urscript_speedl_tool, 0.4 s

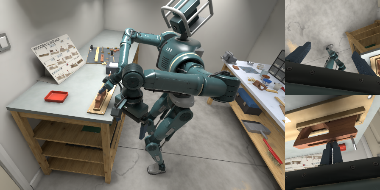R -214 591 821, -65 76 5, -8 0 -100, 5. L -3 422 382, 1 100 0, -76 1 64, 110. Base. Camera 690, 6 58 81, 99 -10 0

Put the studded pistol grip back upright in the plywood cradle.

speedl(in_tool([0.001, -0.002, -0.001, 0.00, 0.00, 0.00]), a=5) # right
rq_move(204) # right
speedl(in_tool([0.000, 0.000, 0.000, 0.00, 0.00, 0.00]), a=5) # left
rq_move(0) # left
set_base([0.000, 0.000, 0.000])
